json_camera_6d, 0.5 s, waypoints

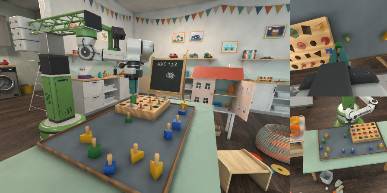R -63 -28 696, -3 97 24, -46 20 -87, 12. Base. Camera 1050, 3 -97 -24
{"arm": {"position": [-0.063, -0.028, 0.696], "rotation": [0.890, 0.132, -0.437, -0.456, 0.198, -0.868], "gripper": 0.012}, "base": [0.000, 0.000, 0.000]}

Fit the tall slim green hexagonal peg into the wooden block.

{"arm": {"position": [-0.003, -0.038, 0.793], "rotation": [0.780, 0.174, -0.601, -0.625, 0.165, -0.763], "gripper": 0.000}, "base": [0.000, 0.000, 0.000]}
